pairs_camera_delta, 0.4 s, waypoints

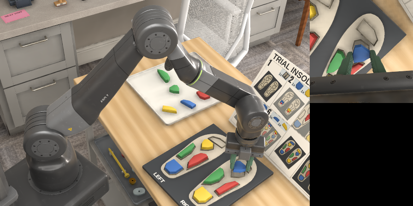R 266 195 1332, -1 74 67, 99 12 -11, 37. Base. Camera 1102, 1 -74 -68

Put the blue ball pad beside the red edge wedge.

position x=+1 y=+3 z=+2 rotation rx=-0.1 ry=-0.1 rz=-0.1 grip=-37 | base forward=+0 left=+0 turn_left=+0.0
